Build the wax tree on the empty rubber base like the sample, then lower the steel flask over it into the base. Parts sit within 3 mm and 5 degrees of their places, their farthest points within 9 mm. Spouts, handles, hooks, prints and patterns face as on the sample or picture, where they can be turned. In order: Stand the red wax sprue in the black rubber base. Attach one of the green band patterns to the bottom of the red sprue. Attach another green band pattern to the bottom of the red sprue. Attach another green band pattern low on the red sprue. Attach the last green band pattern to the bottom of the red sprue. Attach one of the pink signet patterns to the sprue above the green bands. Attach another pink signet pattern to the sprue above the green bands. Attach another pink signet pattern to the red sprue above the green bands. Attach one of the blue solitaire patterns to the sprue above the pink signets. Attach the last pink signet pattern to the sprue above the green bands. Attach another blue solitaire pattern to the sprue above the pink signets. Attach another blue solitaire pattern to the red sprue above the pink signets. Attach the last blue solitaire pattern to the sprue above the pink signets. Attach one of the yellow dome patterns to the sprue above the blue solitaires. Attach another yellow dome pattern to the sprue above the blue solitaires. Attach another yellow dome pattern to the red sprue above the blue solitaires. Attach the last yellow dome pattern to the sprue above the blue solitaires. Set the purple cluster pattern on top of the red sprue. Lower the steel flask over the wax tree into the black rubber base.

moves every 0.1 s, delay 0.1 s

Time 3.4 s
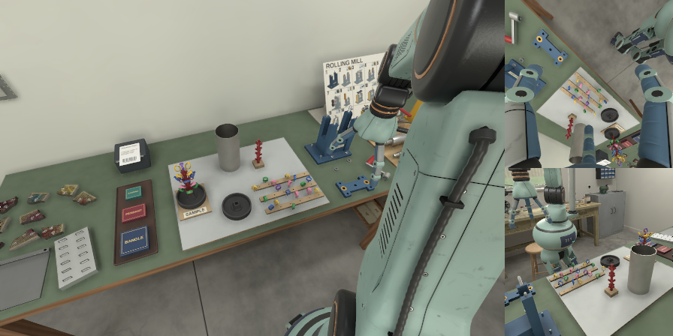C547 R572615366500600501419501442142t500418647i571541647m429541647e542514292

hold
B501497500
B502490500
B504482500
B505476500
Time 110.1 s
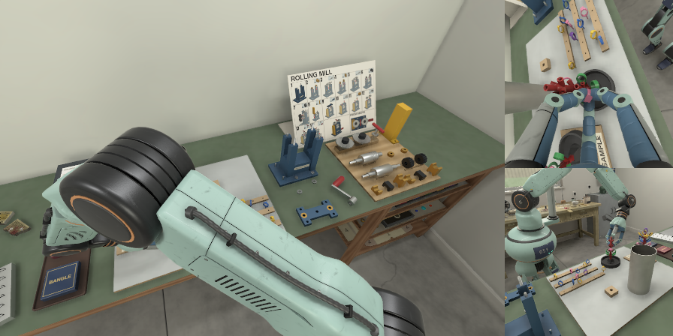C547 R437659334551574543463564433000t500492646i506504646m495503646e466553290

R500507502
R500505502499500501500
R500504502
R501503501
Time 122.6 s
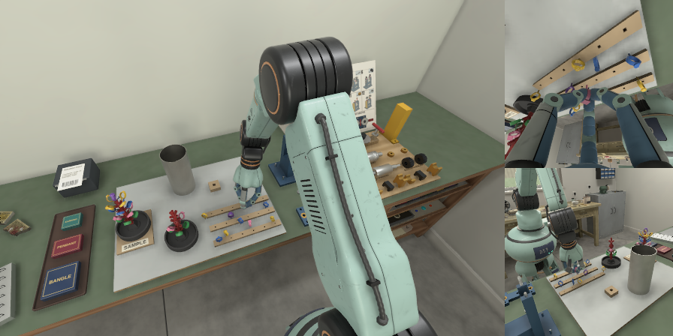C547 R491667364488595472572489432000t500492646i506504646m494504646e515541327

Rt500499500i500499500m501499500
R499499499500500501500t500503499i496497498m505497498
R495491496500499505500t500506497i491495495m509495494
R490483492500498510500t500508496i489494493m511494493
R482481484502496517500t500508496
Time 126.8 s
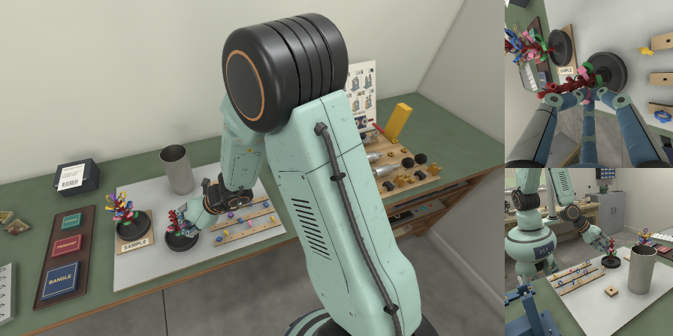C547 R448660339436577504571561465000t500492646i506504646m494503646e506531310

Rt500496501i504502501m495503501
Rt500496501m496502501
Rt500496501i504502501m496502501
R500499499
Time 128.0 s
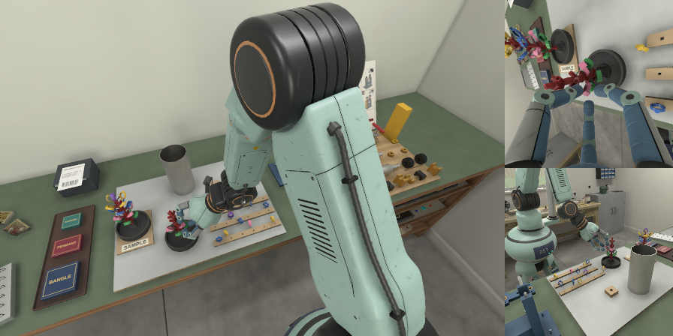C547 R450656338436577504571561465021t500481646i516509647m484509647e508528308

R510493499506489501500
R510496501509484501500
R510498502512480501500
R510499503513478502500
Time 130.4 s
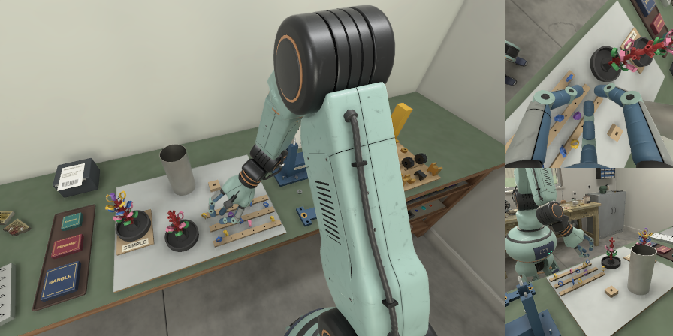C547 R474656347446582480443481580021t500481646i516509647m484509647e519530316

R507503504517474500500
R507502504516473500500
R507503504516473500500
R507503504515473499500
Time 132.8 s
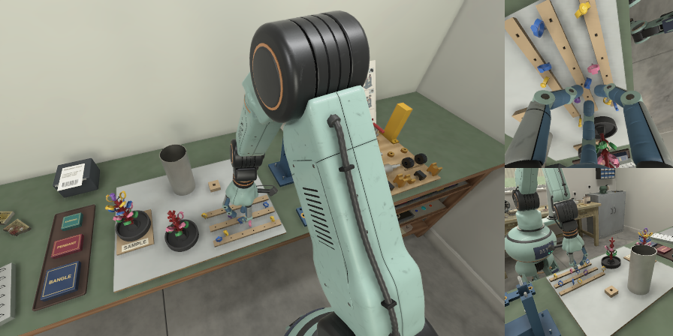C547 R488667355490599493452489413021t500481646i516509647m484509647e513531315

R500515497
R499514499
R500512500
R500508501t500505500i496498500m505497500
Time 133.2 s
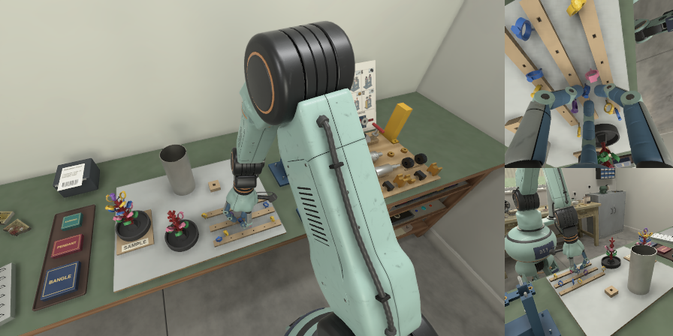C547 R488673353490599493450489414021t500481646i516509647m484509647e511534318

R500506500
R500504500t500505500i496498500m505497500
Rt500505500i495498500m505497500
R500500500t500505500i495498500m505497500
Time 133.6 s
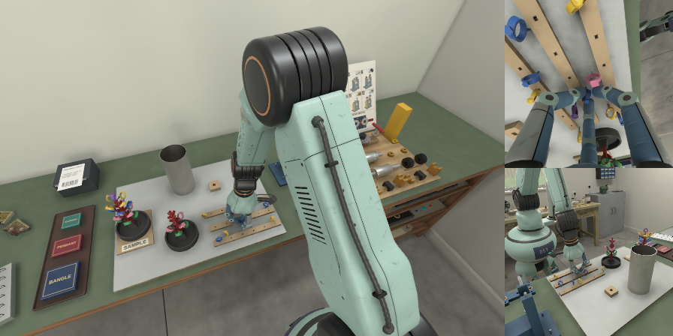C547 R488675354490599493450489414011t500486647i512507647m489506647e510536320

Rt500505500i495497500m505497500
Rt500505500i495497500m506497499
R500496500t500505500i495497500
R500492500t500502499i498498498m503498498
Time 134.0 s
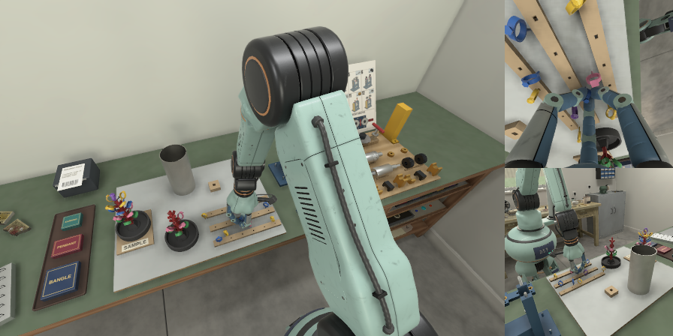C547 R488675353490599493450489414002t500491647i508505648m493504648e510536320

R500488500t500504497i494496495m507495495
R500486500t500507495i490494492m511493492
R500485500t500506497i492495495m509494495
R500487499m508495495
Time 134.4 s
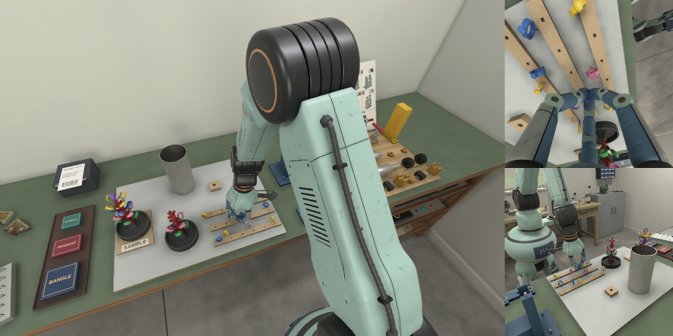C547 R488670354490599494450489414000t500492646i507504646m495503646e512533317

R500493500
R500498500
hold
hold
R494492500503498499500
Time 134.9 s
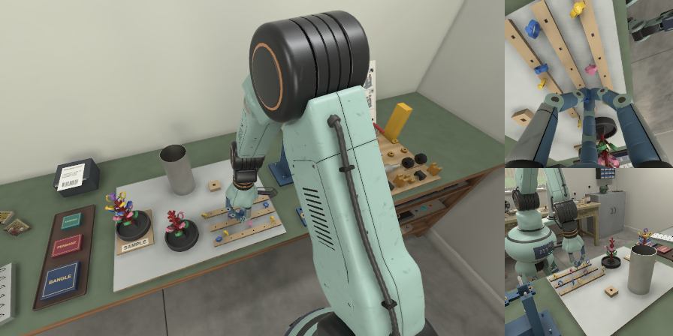C547 R488667353490599493450489414000t500492646i507504646m495503647e513531315

R488484500507495498500
R481480498512492496500
R476482496515490495500
R475485495514489495500
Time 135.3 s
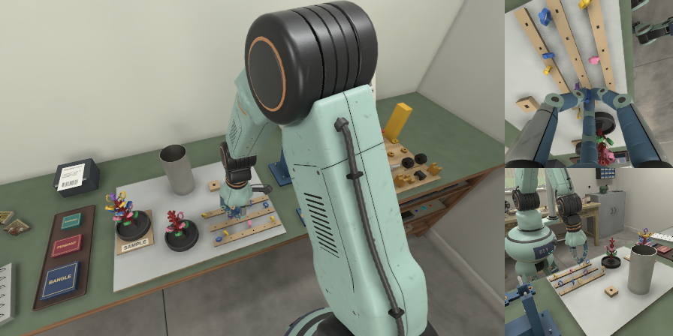C547 R483661353494600503456500410000t500492646i507504646m495503647e511527308

R476488495513489496500
R479490494512490496500
R480491493511491496500
R480491492511490497500
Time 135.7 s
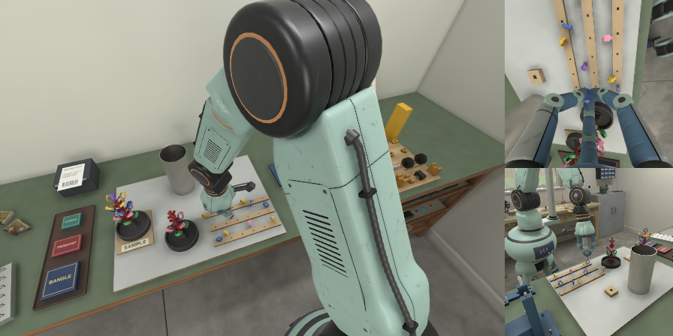C547 R473656351498598522472521406000t500492646i507504646m495503647e508523300

R479492490511490497500
R476492487512488496500
R474491485513486495500
R469490479515483495500
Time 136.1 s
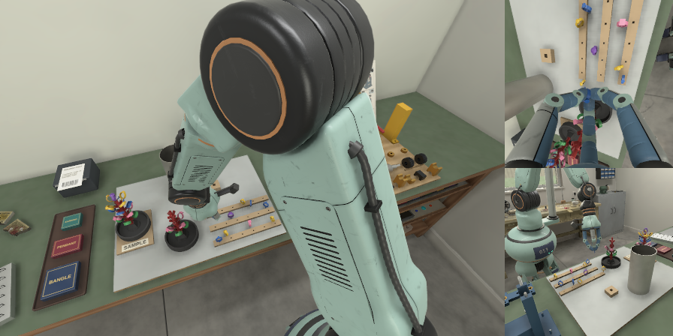C547 R464652348499593536485535408000t500492646i507504646m495503647e504522294

R465491474516481496500
R468494473514482497500
R474498477511485498500t500506497i492495495m509495495
R481503487507489499500i491495495
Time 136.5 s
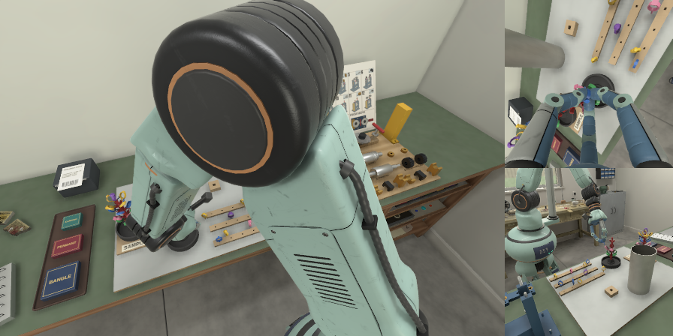C547 R449648337492582556514557419000t500492646i507504646m495503647e498522286

R488506495504493500500
R494505498502496500500m509494494
hold
hold
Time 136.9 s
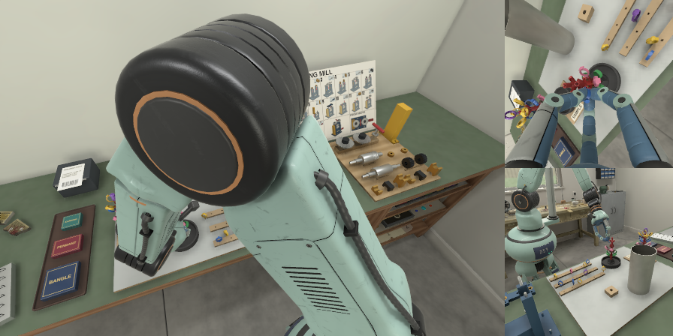C547 R443649333486578561524563426000t500492646i507504646m495504647e493525284

hold
R499503501498498500500
R498506502496496500500
R498506503497497500500
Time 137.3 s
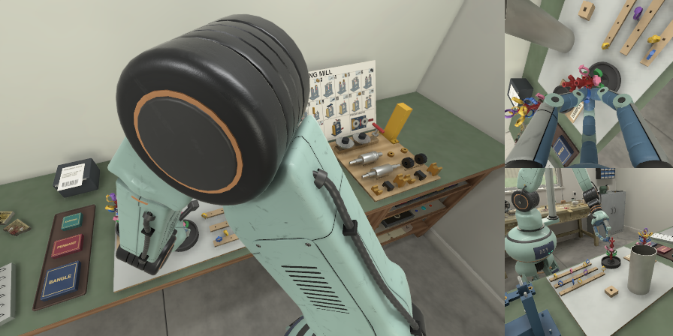C547 R442650333484579559526561425000t500492646i507504646m495503647e493525285

R499505503
R500504503500499501500
R500504502
R500506502t500507496i490494494m510494493
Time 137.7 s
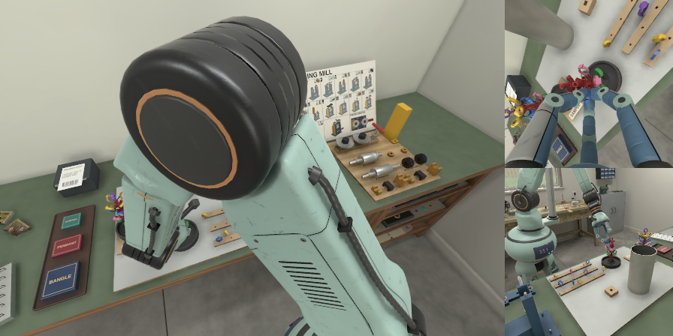C547 R442652334483580558527560425000t500492646i507505646m495503647e493525286

R500508503499501501500t500508496i489493494m511493493
R500510504i489493493
R500511503499500500500
hold
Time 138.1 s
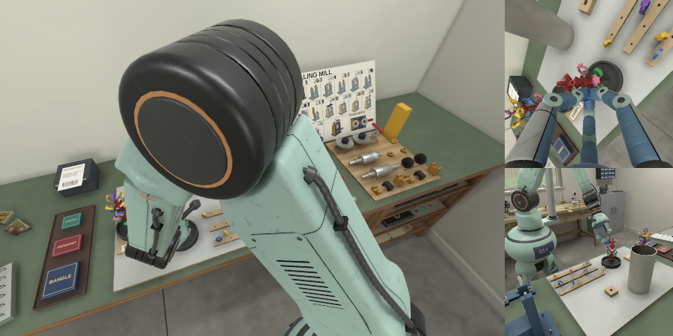C547 R441653335481579559526561425000t500491646i507504646m495504647e492526287

R500509503
R500505503
R501501502
R501501502
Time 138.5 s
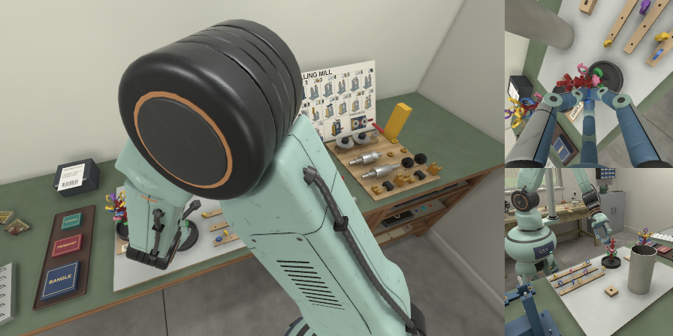C547 R442652335481579559526562426000t500491646i507504646m495503647e492526287

hold
hold
R500501501495501500500
R500501502491502499500
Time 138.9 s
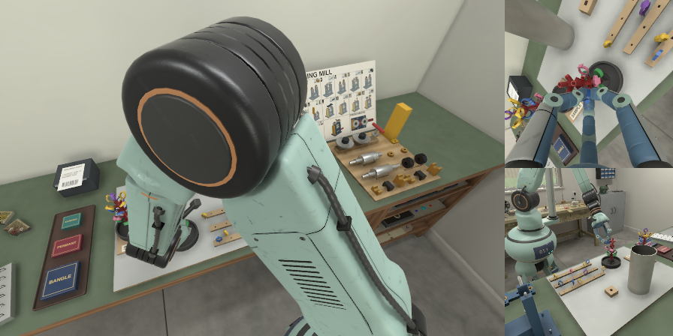C547 R442652335481579558526561425000t500491646i507504646m495503646e493525287

R501501502490503499500
R500501502491502500500
R500503502494501500500
R500506502
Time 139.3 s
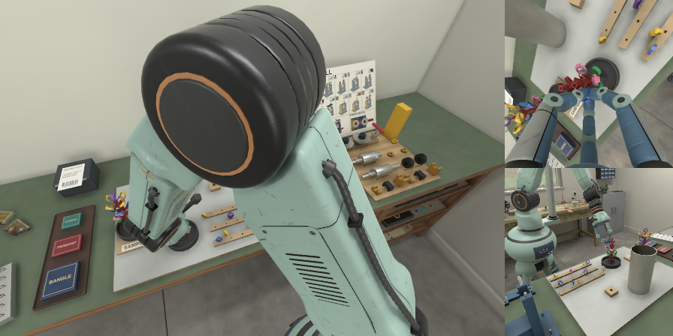C547 R442651335483586549524552418000t500491646i507504646m495503646e496524288

R500509501499500500500
R500511501
R500512502499500500500
R500513503499501500500
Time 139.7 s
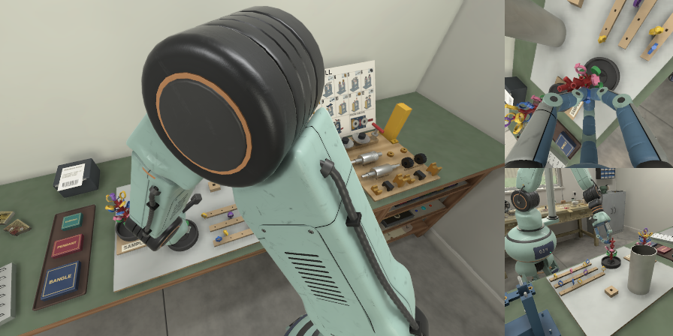C547 R441652336482586548524551417000t500491646i507504646m495503647e495524289

hold
hold
R501506501
R501502500
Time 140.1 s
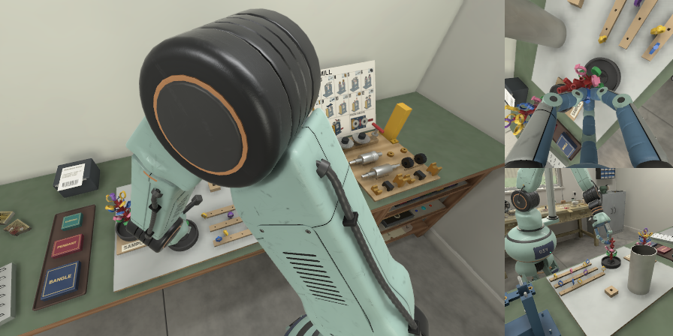C547 R442653336482585549523552418000t500491646i507504646m495503646e495525289

R500501500
hold
hold
R500502500501498497500
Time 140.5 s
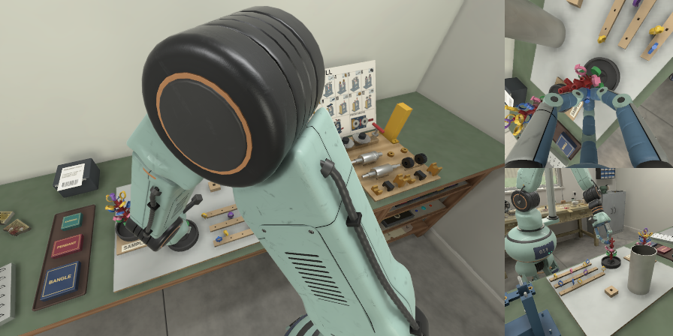C547 R442652335482586548523551417000t500491646i507504646m495503646e496524288

R500502500503496496500
R500502500502497497500t500506497i493496496m507496495
Rt500500499i500500498m499500498
Rt500496500i504502500m494503500
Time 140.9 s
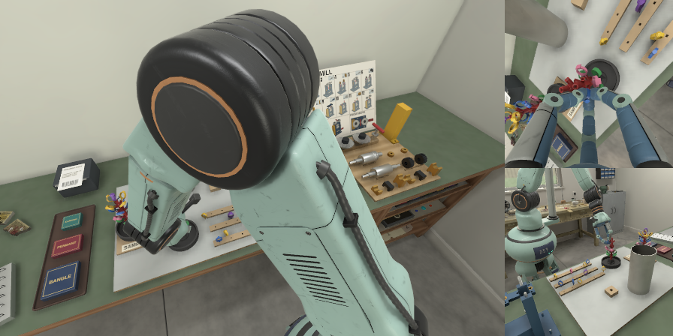C547 R442652335484585550528553420000t500491646i507504646m495503646e495525288

Rt500495500i504502500m494503500
hold
Rt500494501i504502501m496503501
R501500499
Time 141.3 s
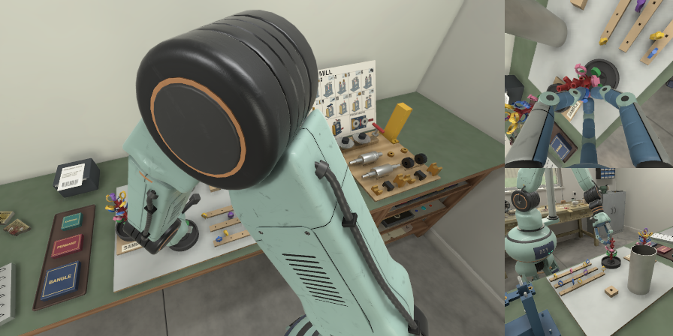C547 R442653335484585550528552419009t500487646i510506646m489506646e495525288

Rt500494501i503502500m497502500
R501499498t500497500
R500497498t500498500i503502500m497502500
R501495497
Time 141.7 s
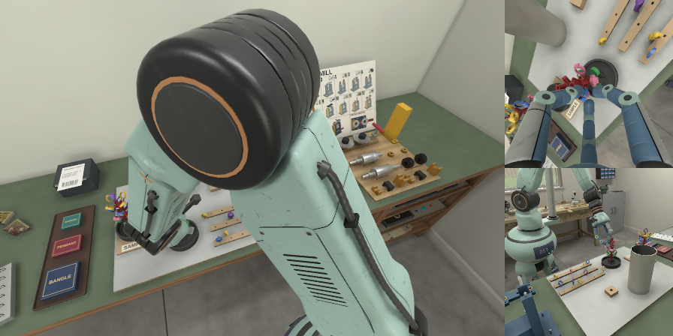C547 R442652335484585550528552419017t500482647i513508646m486508646e495525288

R501494496
R502492494
R503491493
R508490494498504500500
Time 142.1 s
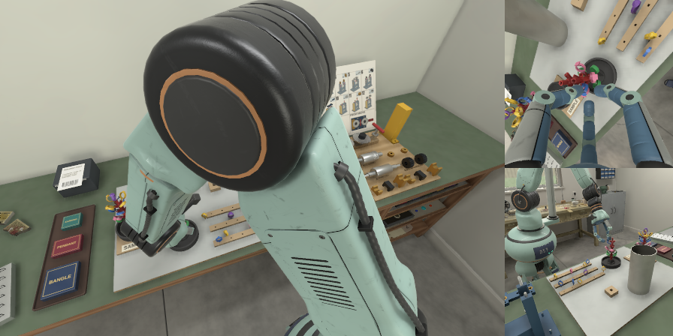C547 R443649333484585550528552420021t500481647i516509647m485509647e497523286

R515491496495510501500
R522495501492517502500
R527499506489522503500
R529502510488524503500
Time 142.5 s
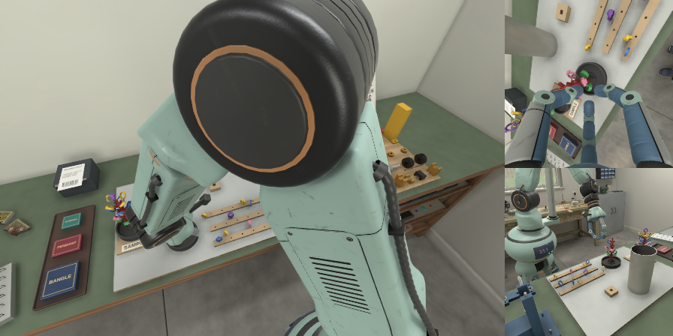C547 R451646332490589544511545412021t500481647i516509647m484509647e503520285

R530504512487525503500
R529506513486526503500
R529507514486527502500
R528508514487526502500
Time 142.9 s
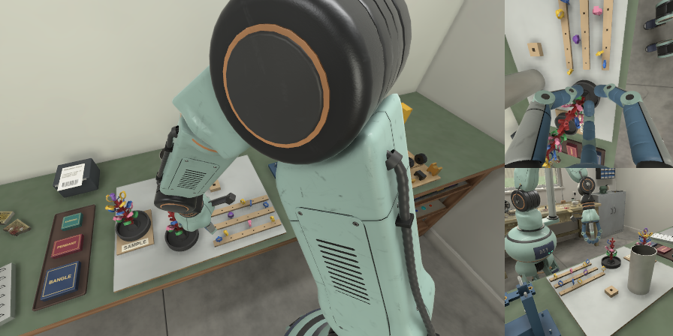C547 R462648336498595530479529407021t500481647i516509647m484509647e508519288

R527508514487526502500
R528510515486526501500
R527510515485525500500
R527511515485525500500
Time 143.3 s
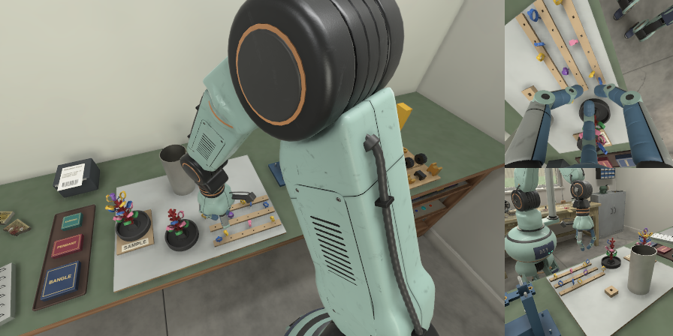C547 R476652343504600506440508421021t500481647i516509647m484509647e510521297

R526512516485525499500
R525514516485524498500
R525515516485523498500
R523516514486520498500
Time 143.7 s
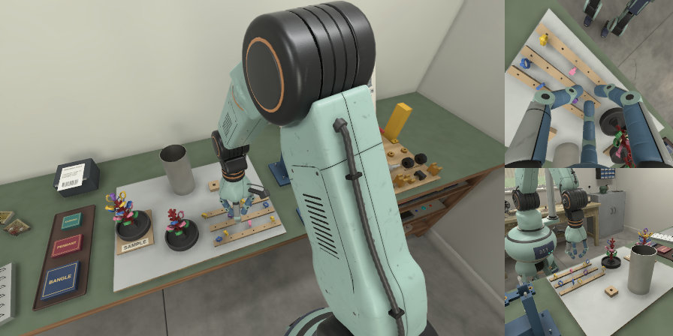C547 R487657349504599485417494444021t500481647i516509647m484509647e511528310

R519517511487517498500
R513517508491512498500
R508515505495507498500
R504508502498503499500
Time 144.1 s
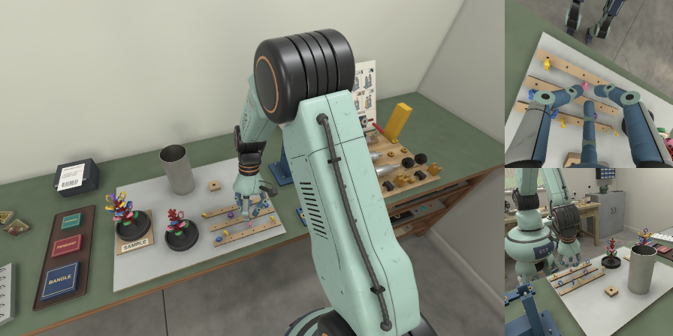C547 R495664353500594466406488469021t500481647i516509647m484509647e513538323

R501503500
R500500500500500500500
hold
hold
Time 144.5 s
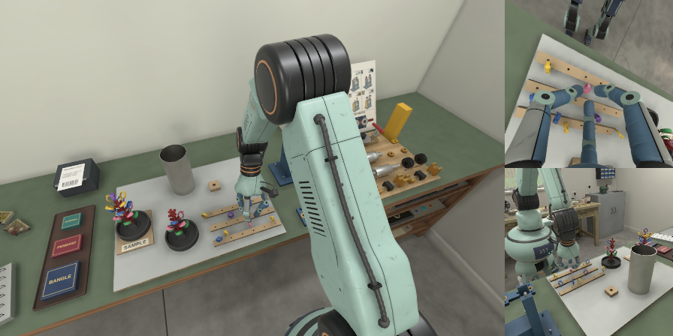C547 R496666354499593464405489472021t500481647i516509647m484509647e514540325

R496507499
R494514497501501500500
R495516497
R499513497
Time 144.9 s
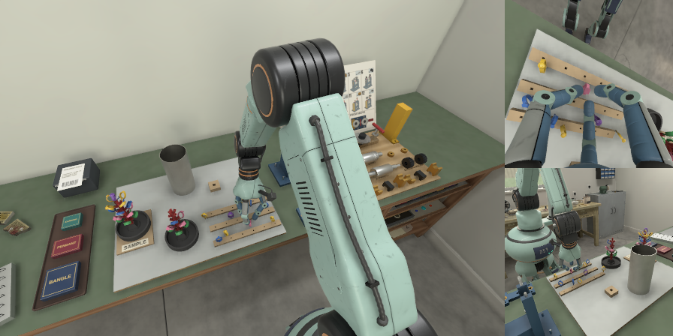C547 R494670353499593464404489473021t500481647i516509647m484509647e513541326

R501511498
R501509498t500505500i496497500m504497500
R500506499
R500504499t500505500i495497500m504497500
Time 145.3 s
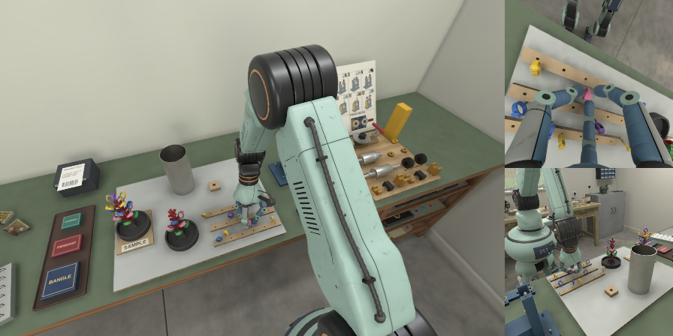C547 R494674352499593464404489473020t500482647i515509647m485509647e511544328

Rt500505500i495497500m505497500
Rt500505500i495498500m505497500
Rt500505500i495497500m505497500
R500499500t500505500i495497500m505497500
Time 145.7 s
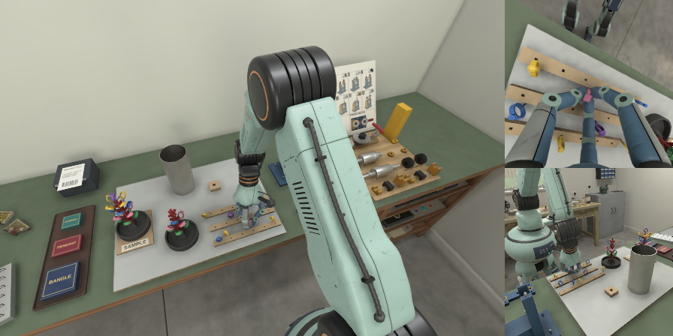C547 R494676352499593464404489473005t500489647i509505647m491505647e511545328

R500496500i495497500m505497500
R500491500t500503498i495497497m505497497
R500485499t500506496i491495494m508495494
R500480499t500509494i489493491m511494491
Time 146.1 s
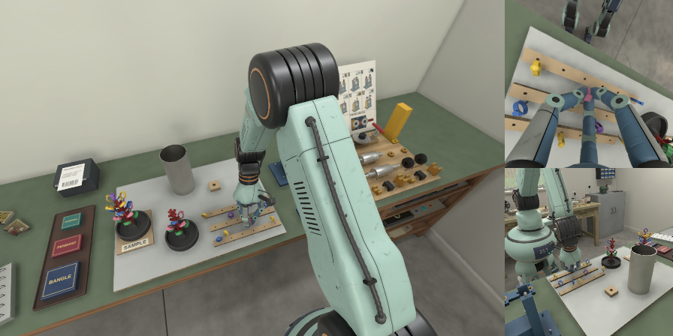C547 R494673352499593464404489473000t500491647i507504648m493504648e512543327

R500477500
R500476500t500509496i489493493m511494493
R500479500
R500483500
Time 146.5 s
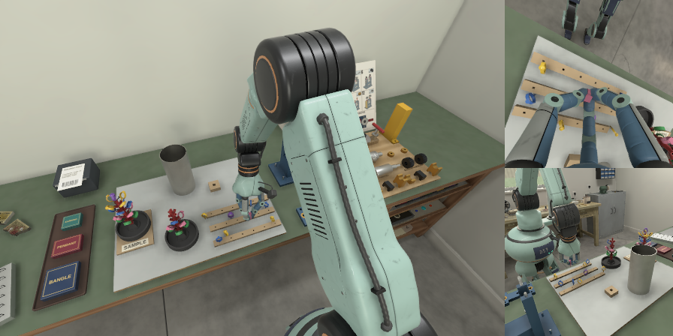C547 R494663352499594465404489473000t500492646i506504646m494504646e513537323

R500490501
hold
hold
hold
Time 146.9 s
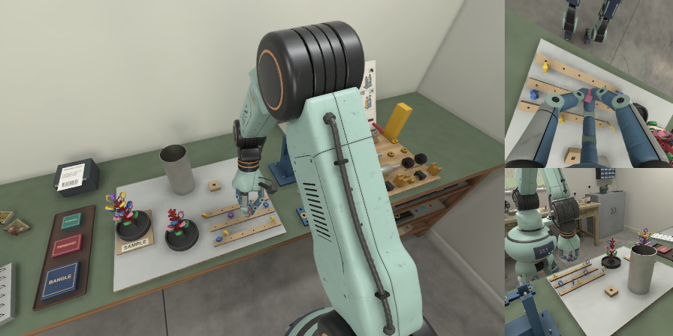C547 R494659352499593464404489473000t500493646i506504646m494504646e514535320

B501502500
B502507500
B504514500
R498500499 B505521500
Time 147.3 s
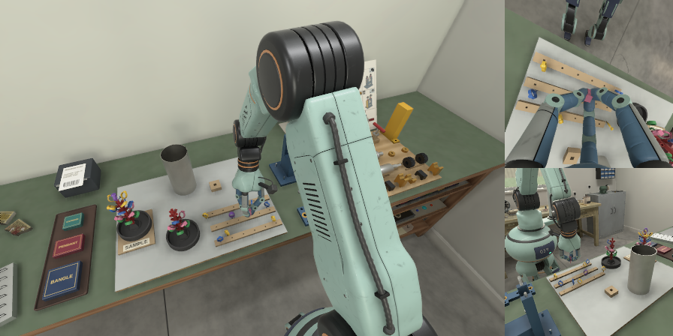C547 R494659352499593464404489473000t500493646i506504646m494504646e514535320

B507527500
R499500499 B508530499
B509532499
B509533500
